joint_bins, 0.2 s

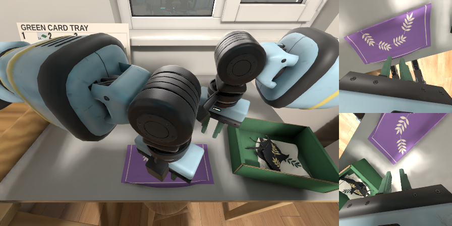R joints 130 33 -81 113 97 -99 -67, 462 -117 852, 0 -1 -100, 53 85 -1, 23. L joints 138 14 -88 121 101 -88 76, 354 2 844, 1 0 -100, -51 -86 -1, 22. Torso joints 251. Base. Head 0 46. Camera 241 0 1152, 70 0 -72, 0 -100 0

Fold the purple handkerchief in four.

126 127 128 125 126 128 105 52 129 116 125 120 126 130 152 51 128 128 128 128 128 128
